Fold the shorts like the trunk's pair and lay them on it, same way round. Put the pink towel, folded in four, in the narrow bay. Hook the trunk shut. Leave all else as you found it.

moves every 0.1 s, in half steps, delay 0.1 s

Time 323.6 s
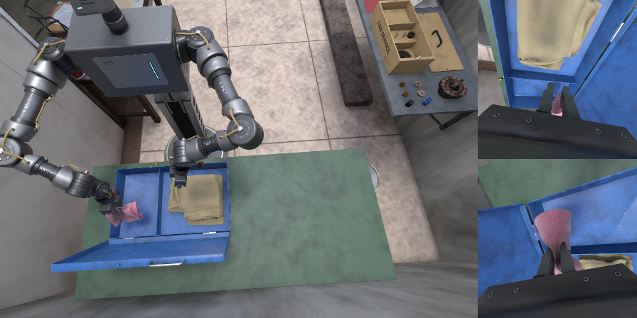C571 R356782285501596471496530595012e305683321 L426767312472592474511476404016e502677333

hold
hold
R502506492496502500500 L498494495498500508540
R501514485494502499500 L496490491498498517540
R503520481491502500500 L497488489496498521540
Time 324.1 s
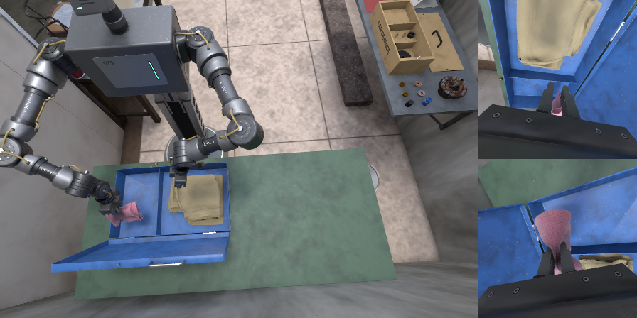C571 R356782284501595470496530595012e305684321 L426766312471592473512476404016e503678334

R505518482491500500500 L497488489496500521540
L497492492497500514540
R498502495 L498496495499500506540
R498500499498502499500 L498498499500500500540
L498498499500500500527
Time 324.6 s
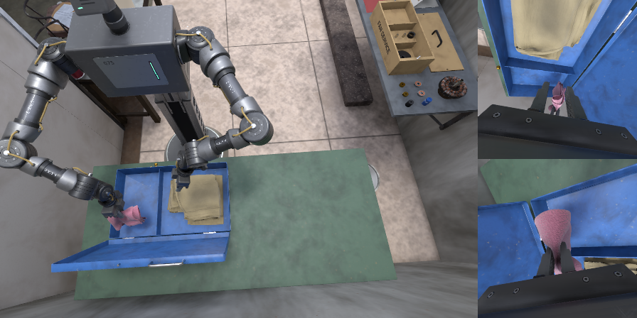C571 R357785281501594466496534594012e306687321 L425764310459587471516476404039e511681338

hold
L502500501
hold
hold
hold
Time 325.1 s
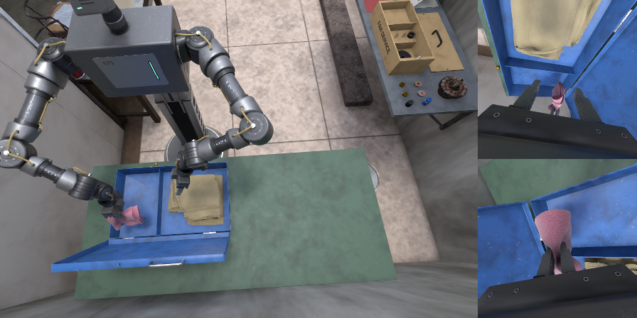C571 R356785281501594466496534594012e306687321 L425764310459587471516476404066e511681338

hold
hold
R501516494496500500500
R500532487494500499500
R499542484491502500500
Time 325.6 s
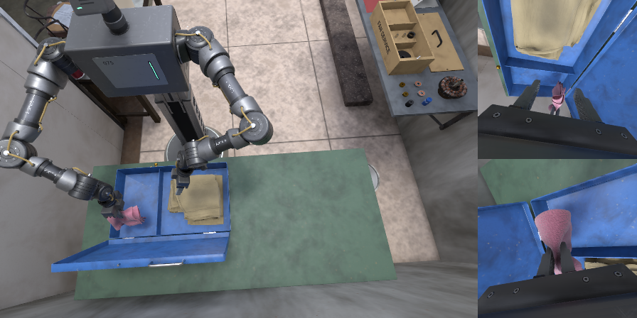C571 R356786280501594465496535594012e306687321 L425764310459587471516476404066e511681339

R500540482489502499500
R501540485
R501538485492500498500
R502534496492500498500
R500530509e503518504
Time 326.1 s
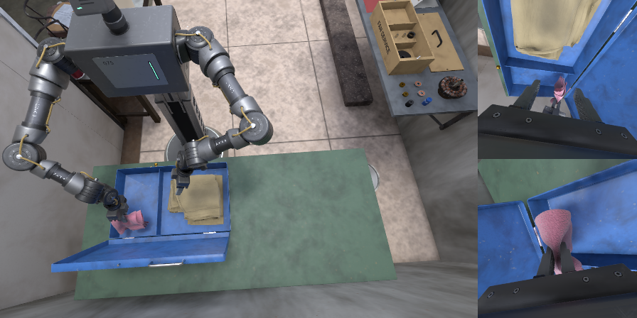C571 R356797276502592460496540592012e308696322 L425764310459587471516476404066e511681338

R499528515496502500500
R498528517496500500500
R500528518496500500500
R499530520496500500500
R500530522
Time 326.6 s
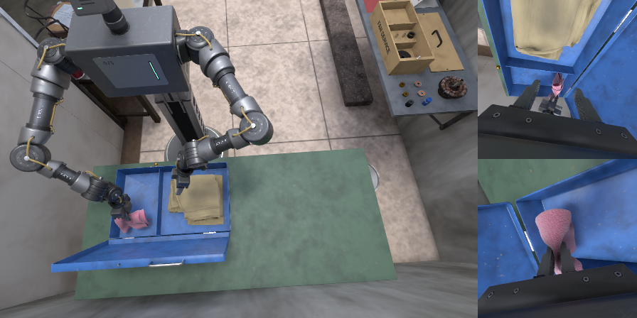C571 R356804279502591458496542590012e309701323 L425764310459587471516476404066e511681338

R499532529
R499530533
R499532533
R499532533
R498530530
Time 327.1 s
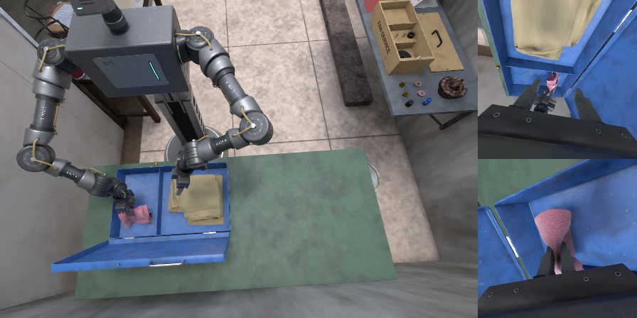C571 R356812286502590457496543590012e308707326 L425764310459587471516476404066e511681338

R498520521
hold
hold
hold
hold
R501498512
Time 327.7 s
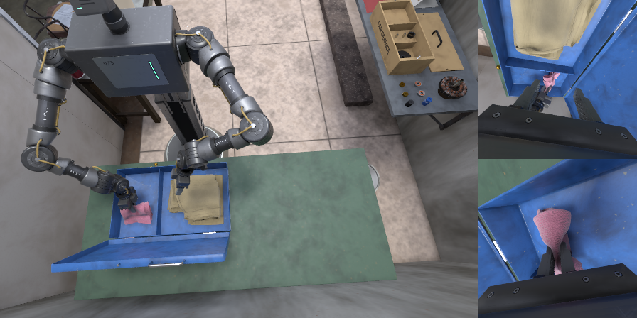C571 R356817291502590457496543590012e308710327 L425764310459587471516476404066e511681338

R499498524e496496500
R499498533
R499496533
R498496535
R500496531
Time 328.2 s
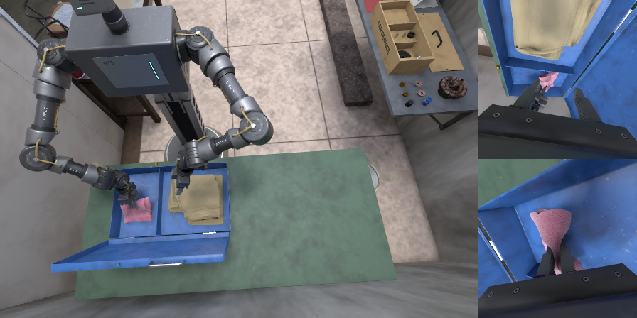C571 R355816297502590457496543590012e306710327 L425764310459587471516476404066e511681339

R499498520
hold
hold
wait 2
R500506509
R499514520
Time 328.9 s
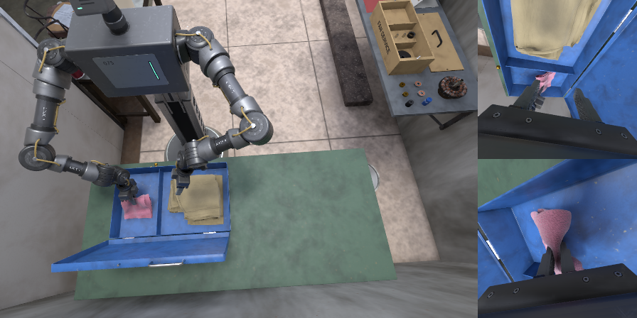C571 R355816301502590457496543590012e305710328 L425764310459587471516476404066e511681338

R500520527
R500518527
R499518524
R499518524
R499520524500500500500
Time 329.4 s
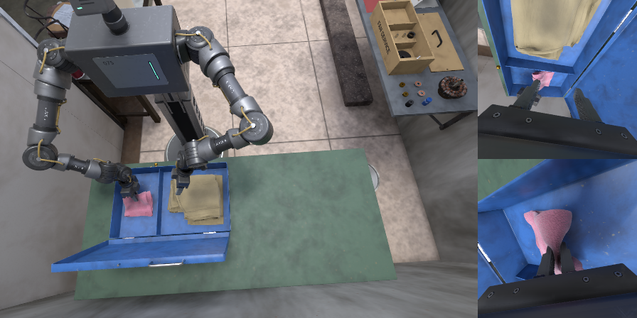C571 R355821307502590457496543590012e304715331 L425764310459587471516476404066e511681338

R499522524503500499500
R499522520504500500500e508508502
R499520520506500501500
R500512513
hold
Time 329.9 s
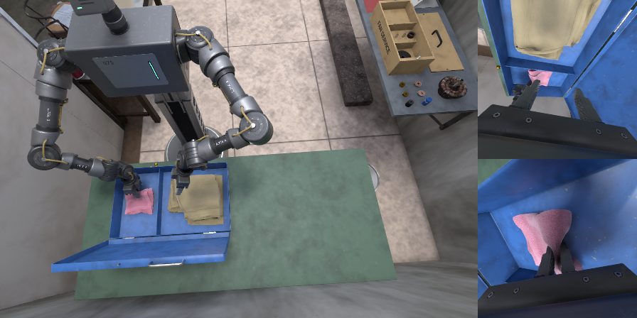C571 R355825311502591460496540591012e306717331 L425764310459587471516476404066e511681339

hold
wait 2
R502500501503500499540
R502498505507500499540
R500496509511500501540
R498494512513500500540
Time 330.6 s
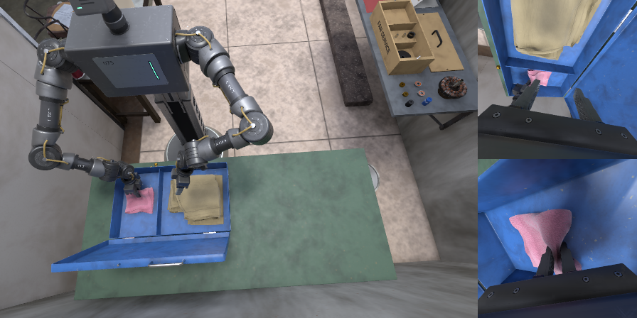C571 R355826313502593462496538593022e306717331 L425764310459587471516476404066e511681339

R498494512513500500540
R500494513515500501540
R500494513513500500529
R500496509509500500500
hold
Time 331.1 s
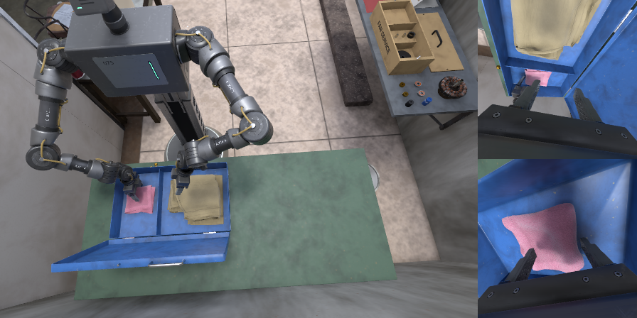C571 R355825316501596473495527596094e306715330 L425764310459587471516476404066e511681339

hold
hold
R500496500
R499480497502500501500
R500462496
R499450493502500501500
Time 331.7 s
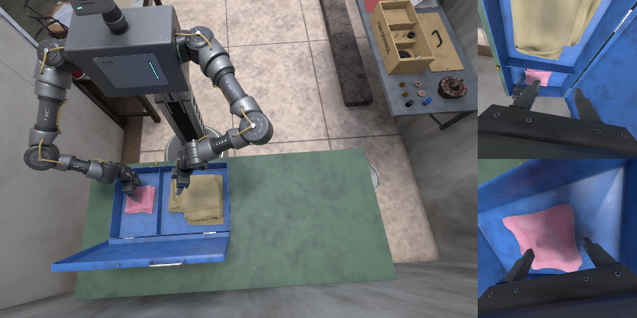C571 R355822316501597476495524597094e305714330 L425764310459587471516476404066e511681339

R499448493503500499500
R499448493504500500500
R498446495e497458485
R490432502504500502500e488448485
R481412506e475436487 L500500500
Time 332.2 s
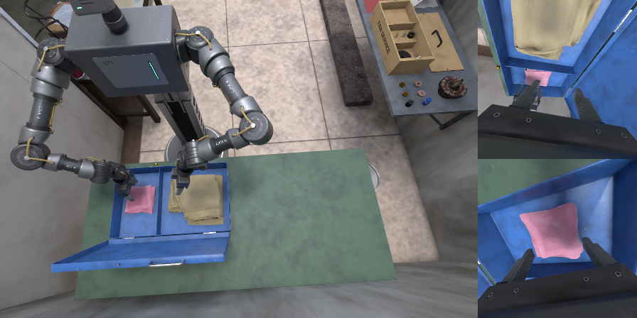C571 R354809315501597478495522597094e303706327 L425764310459587471516476404066e511681339

R477402510504500500500e466430491
R477408510e469432495
R483440507
hold
R499498502
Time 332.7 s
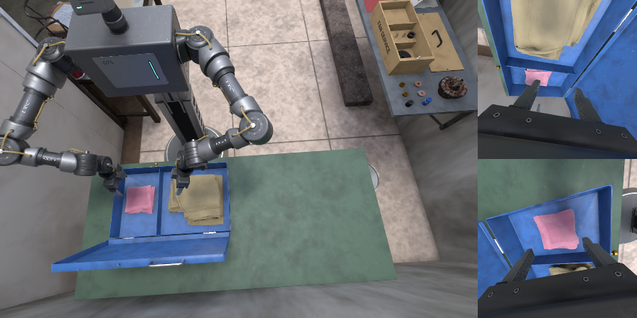C571 R349789317501598480495520598094e296690325 L425764310459587471516476404066e511681338

hold
hold
L502466474495498493467
L506434449490498488500
R500500500 L506414433487496486500e468420479
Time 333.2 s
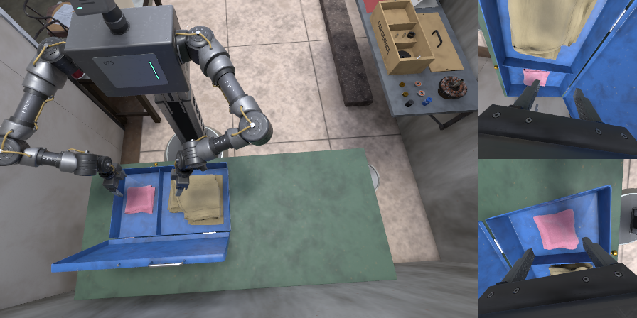C571 R350789317501598480495520598094e296690325 L426760306462587469516473405066e510680338

L506416433488496485500
L508414432486496484500
L510414433486496484500
L509414435487496486500
L509414435487496486500e463432497
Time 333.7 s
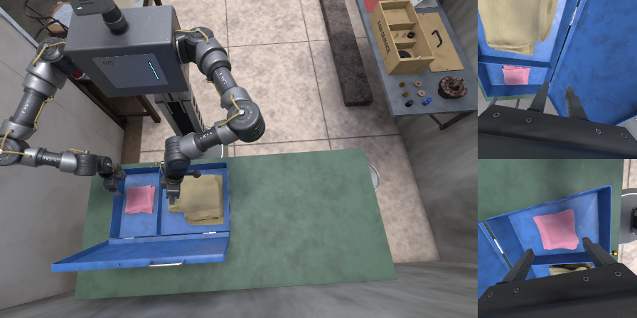C571 R350789317501598480495520598094e296690325 L427739290474587458514461409033e503661334

L508414432488496485500
L506414431486496484500
L507416434486496484500
L507414434485496485500
L510412433485494485500
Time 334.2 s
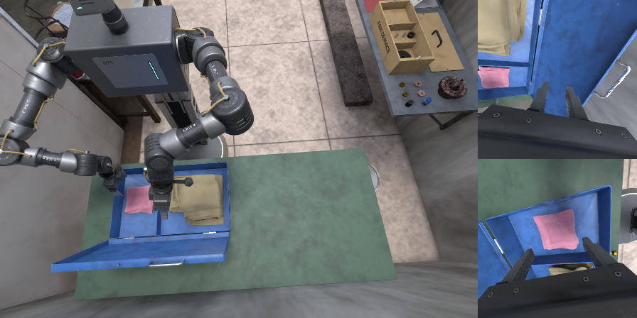C571 R350789317501598480495520598094e296690325 L429717273487584448511449415033e493646334

L509418439487496486500e454450506
L505448460491498491500
L502478483
L501498498
hold
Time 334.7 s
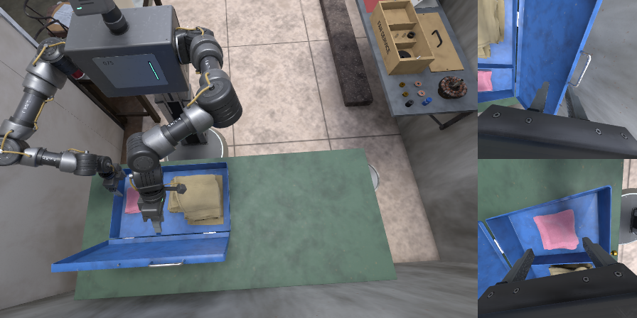C571 R349789317501598480495520598094e296690325 L431704263494581442509442419033e485637335

hold
L504500471502500496497
L506498440502500492500
L508500421503500490500
L508500419501500489500
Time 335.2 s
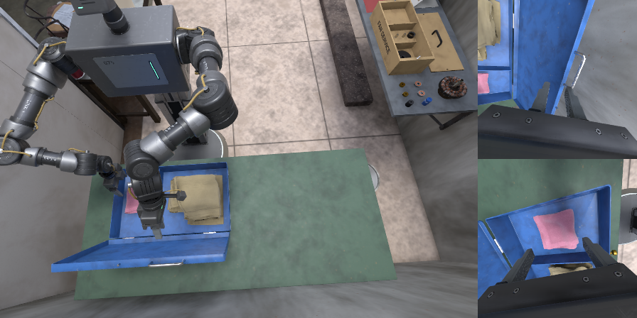C571 R350789317501598480495520598094e296690325 L432704255497582442507443418030e482637334

L510500420501500489500
L509500426500500491500
L506510445
L503522463
L503532477
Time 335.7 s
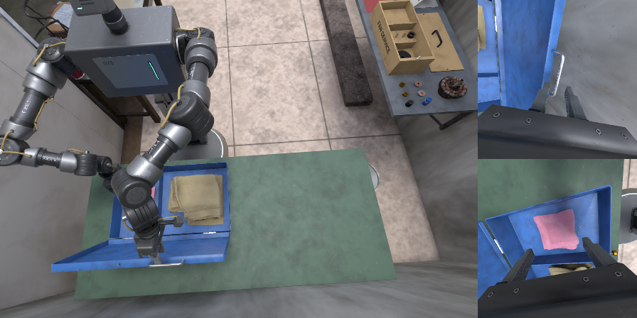C571 R350789317501598480495520598094e296690325 L433706237502583444503444417030e464644329

L502532479
L503520486
hold
hold
hold
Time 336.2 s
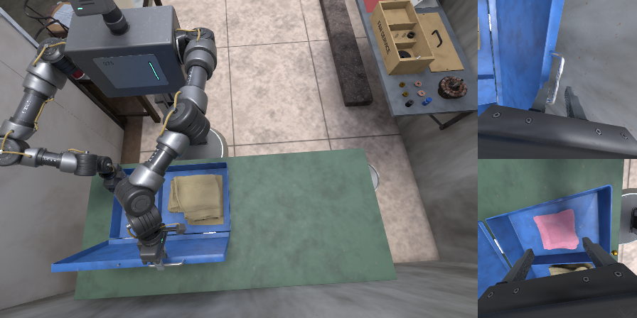C571 R350789317501598480495520598094e296690325 L434711234502582443503443418030e461648328

hold
L501510494
L501522485
L501530480
L500528482
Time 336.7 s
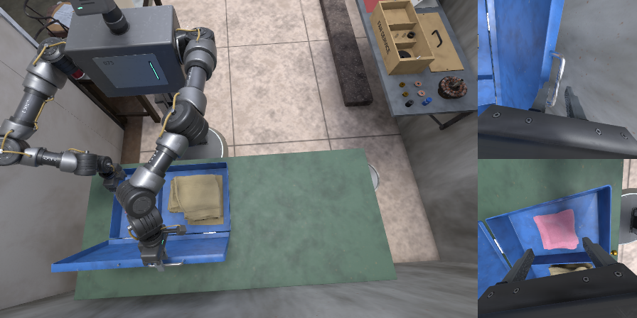C571 R350789317501598480495520598094e296690325 L434713233502582443503443418030e460650327

L499516488
hold
L502498501
hold
hold
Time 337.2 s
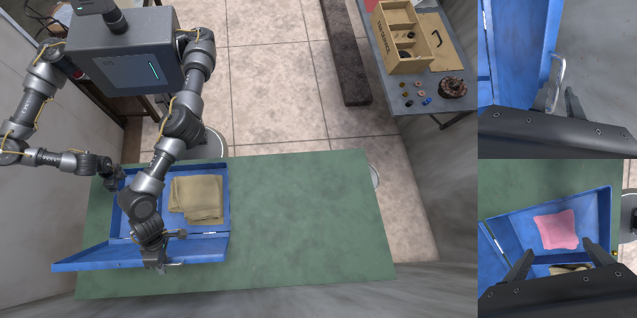C571 R350789317501598480495520598094e296690325 L434716231502582443503443418030e457654327

L500500500501500498497
hold
L500500500500500500497
L500498500500500500497
L502498501500500500497
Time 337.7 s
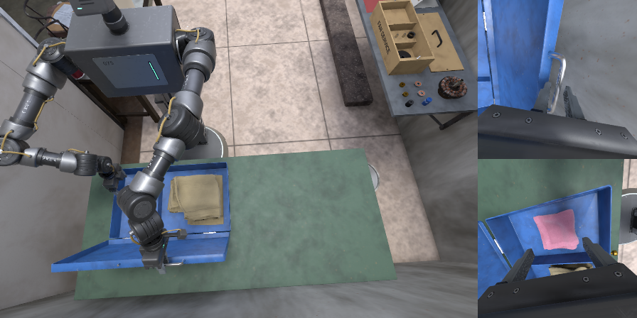C571 R350789317501598480495520598094e296690325 L434716231502582443503443418024e456654327

L499500502500500500497
L500500500500500500497
L500500500500500500497
L500500500500500500497
L500500500500500500497
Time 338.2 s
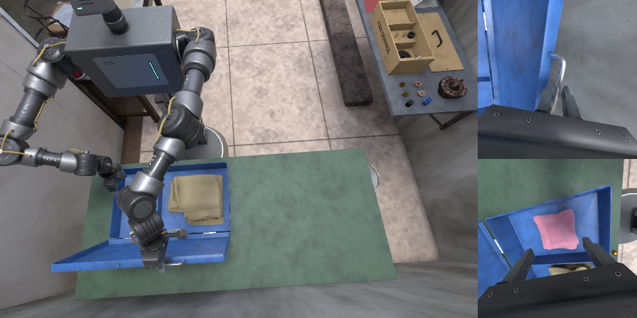C571 R350789317501598480495520598094e296690325 L434716231503583444503444418017e456654327

L500500500500500500497
L499500502500500500497
L499498502500500500497
L500498500500500500497
hold
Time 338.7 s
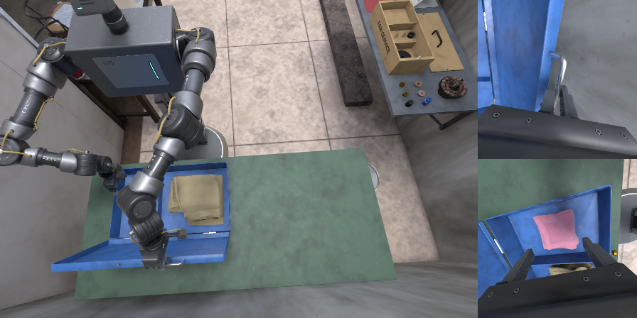C571 R350789317501598480495520598094e296690325 L434716231503583444503444417010e456654327

L501498498500500500497
hold
hold
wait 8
L500492527e543472504
L499486554e574452509
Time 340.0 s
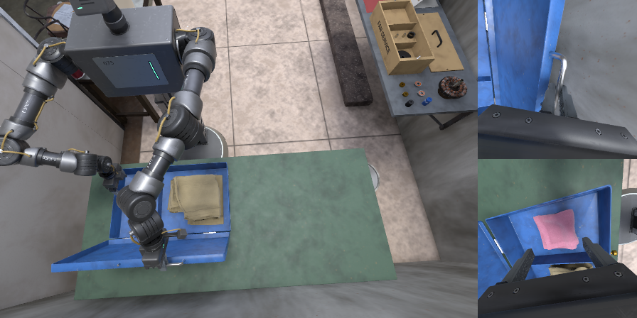C571 R350789317501598480495520598094e296690325 L434716231503583444503444417010e458653327

L497484575e581452513
L499486580500500500500e567460514
L497490580
L499494576
L498498573
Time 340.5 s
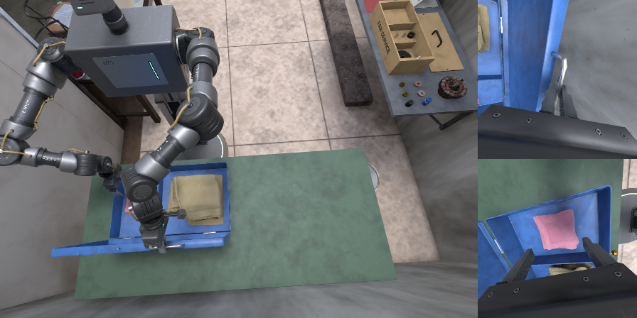C571 R350789317501598480495520598094e296690325 L433713247503582443504443418010e473644330

L500502574
L499506576
L501508577
L500512574e520486510
L501516572e513486509
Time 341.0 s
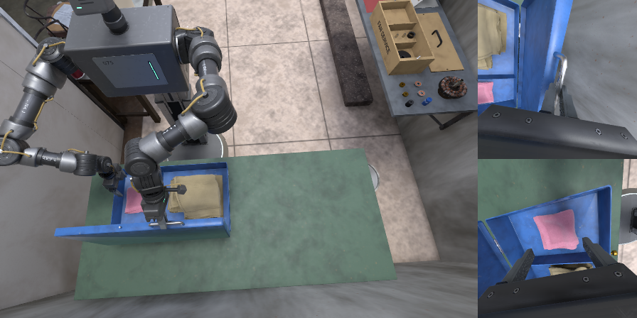C571 R349789317501598480495520598094e296690325 L432712267502582442504442418010e483639333

L501518572e509482509
L502522571e499474511
L503524572e495476509
L503526567e493486505
L505520543
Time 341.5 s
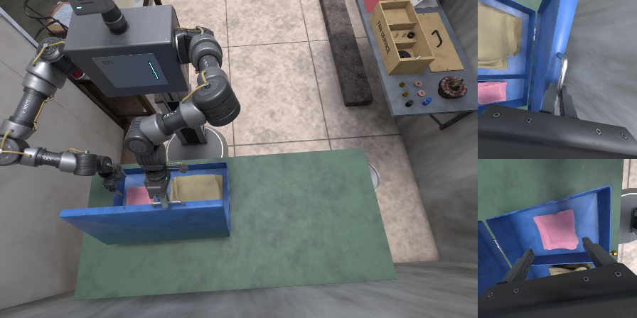C571 R349789317501598480495520598094e296690325 L431715284502582442504442418010e484634335

hold
hold
hold
hold
L508506493 B499500500
L507506490 B497500500
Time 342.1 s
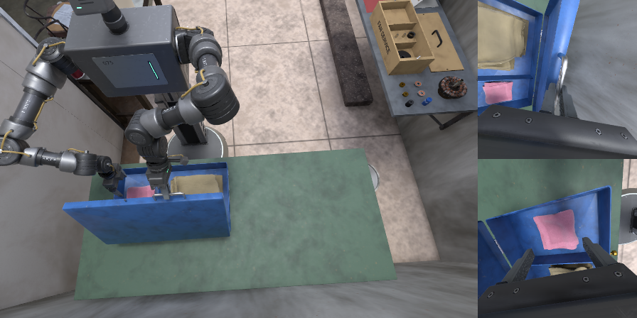C571 R349789317501598480495520598094e296690325 L430717289502582443504443418010e483634336

L508506489 B496500500
L509506487 B495500500
L508506484 B494500500
L508506480 B492500500
L509506478 B491500500
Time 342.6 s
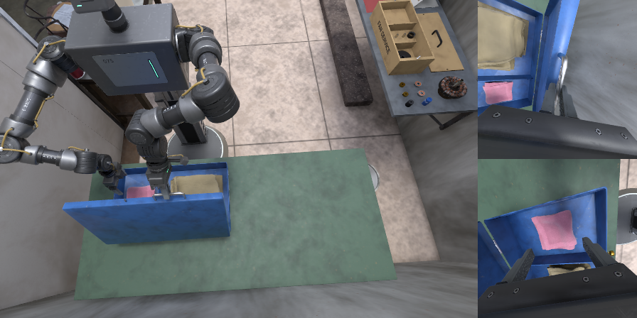C571 R349789319501598480495520598094e296690327 L430717289502582443504443418010e483634338

L508506475 B490500500
L509506473 B489500500
L510506472 B488500500
L509506471 B488500500
L509506469 B487500500
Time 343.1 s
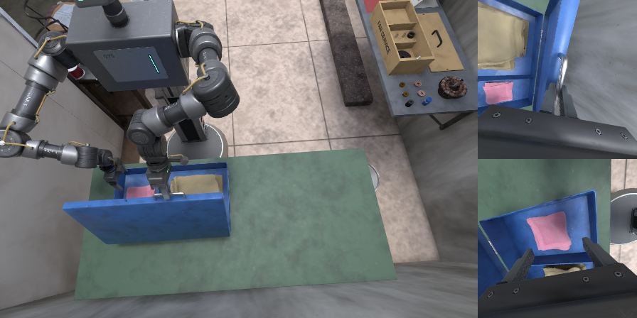C571 R349789325501598480495520598094e296690333 L430717290502582443504443418010e483636343

L510506464 B486500500
L510506464 B485500500
L510506463 B484500500
L510506463 B484500500
L509506462 B484500500
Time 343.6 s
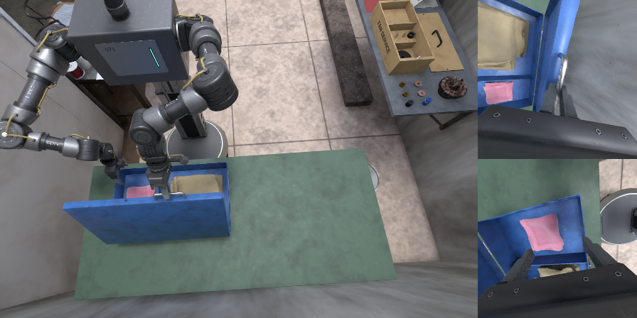C571 R348789333501598480495520598094e295690341 L430717290502582443504443418010e482638349

L510506460e487504495 B483500500
L510506460 B483500500
L510504460 B483500500
L510504460 B483500500
L510504460 B483500500
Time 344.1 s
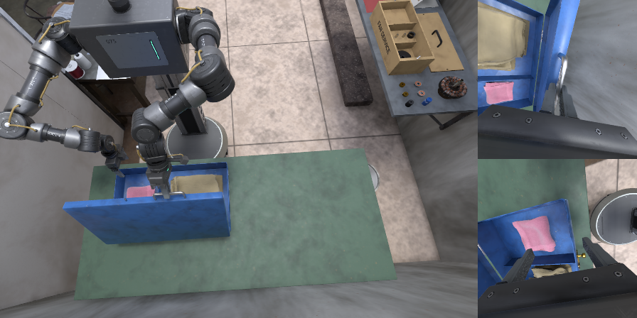C571 R348789342501598480495520598094e294690350 L430717290502582443504443418010e479640357

L509504462 B484500500
L509504462 B484500500
L509504462 B485500500
L510504464 B485500500
L509504466 B486500500
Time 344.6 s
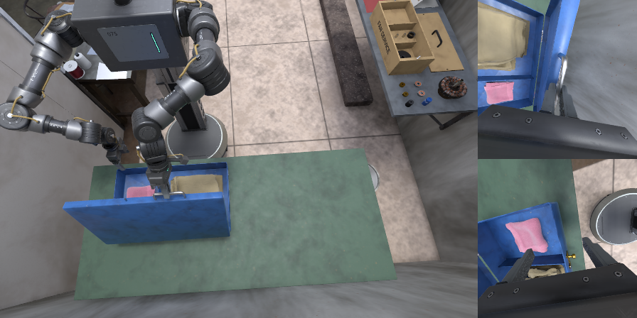C571 R347789351501598480495520598094e294690359 L430717290502582443504443418010e476643365

L509504466 B486500500
L508504468 B487500500
L509504471 B488500500
L508504472 B489500500
L508504475 B490500500
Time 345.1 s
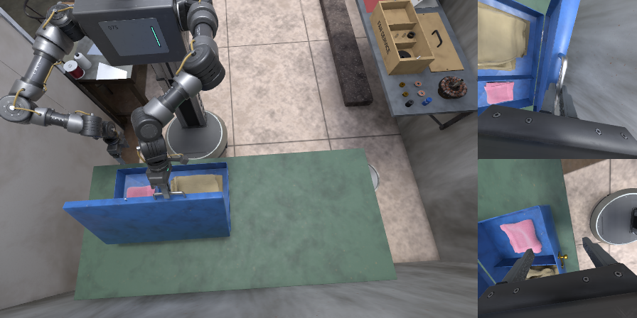C571 R347789358501598480495520598094e293690366 L430717290502582443504443418010e472645371

L508504477 B491500500
L508504480 B493500500
L507504481 B494500500
L508504484 B495500500
L507504486 B496500500
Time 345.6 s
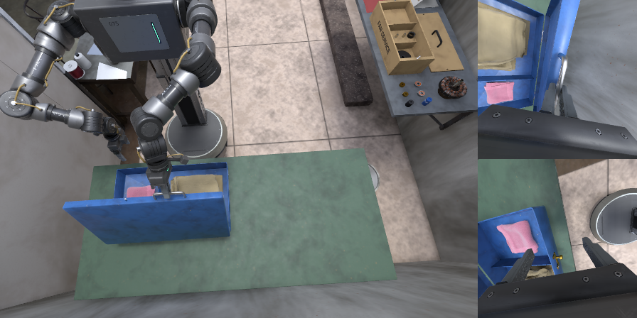C571 R346789363501598480495520598094e293690371 L430717290502582444504443418010e468647374

B497500500
L506504492
hold
hold
R509506500497486505460 L500512525500500500500
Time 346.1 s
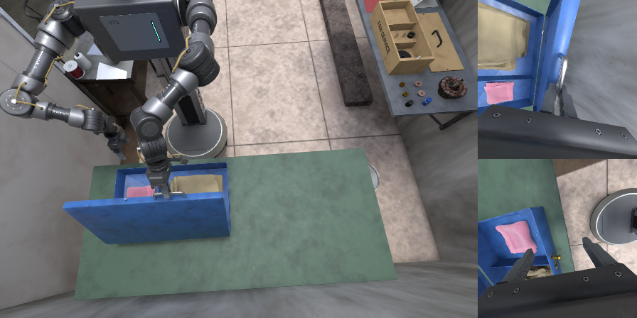C571 R346789364501598480495520598094e293690372 L430717290502582443504443418010e467647375

R517512502492470511460 L499524554498500499500
R523514503488462514460 L499532572
R525512504489462512460 L500536570498502499500
R522512505491462513469 L501538568
R521514504490462515500 L501542568499500497500e521502504
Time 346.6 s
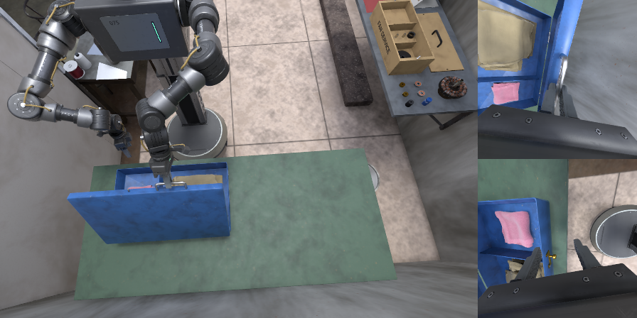C571 R350792364499597474472525593056e300692370 L430722302502581442504442419010e476647377

R523514503490462515500 L501544564e512504502
R523514503489462512500 L502546562499500497500
R521514502489462512500 L502550562
R523514503489462512500e539510495 L503552560499502497500
R523514503490462515500 L502554557
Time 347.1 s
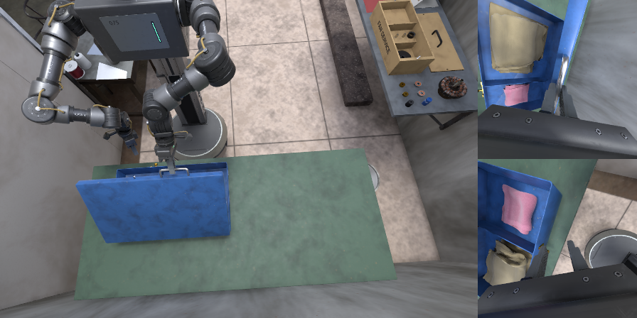C571 R355795365498594465441527576039e309696368 L429732319502580440505440420010e480649377

R526514502490462515500 L503556556499502497500
R525514504491462513500e518528505 L504558554
R523514503489462512500e509534509 L505560552499500497500
R521512502489464512500 L505562547
R523512503489466512500e515524506 L505560543500500496500
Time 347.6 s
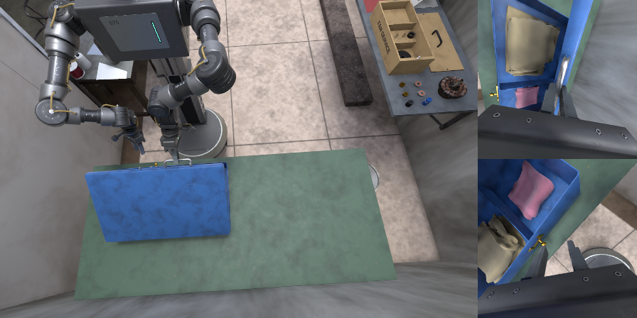C571 R361799366500589455414523546039e317702368 L428747334501579439505439421010e479659374

R517508502494478508500e506518505 L506542528
R508504502498490504500e500510504
hold
hold
hold
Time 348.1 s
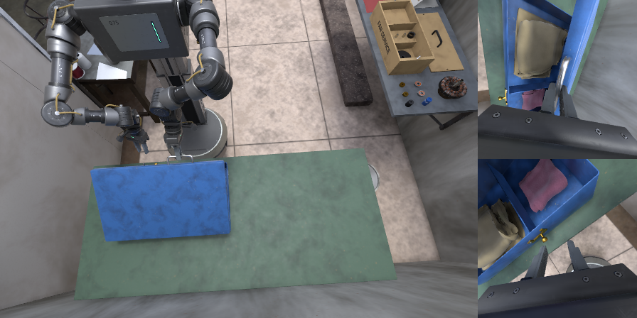C571 R364801366502588452408520534039e318704369 L428754339501579439504439421010e477663374

hold
hold
R503498499
hold
hold
R503500499
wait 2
L506528514497500496500
L504556531495500497500
